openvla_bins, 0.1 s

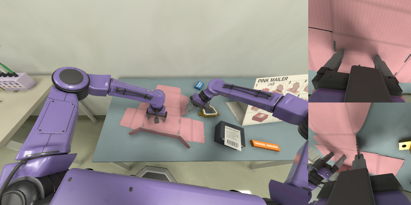R 216 50 662, -50 61 61, 86 44 26, 2. L 16 105 680, 0 61 79, 98 17 -14, 94. Base. Camera 615, 0 -62 -79

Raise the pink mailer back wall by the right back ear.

126 130 125 133 130 122 1 128 128 128 128 128 128 255 128 128 128
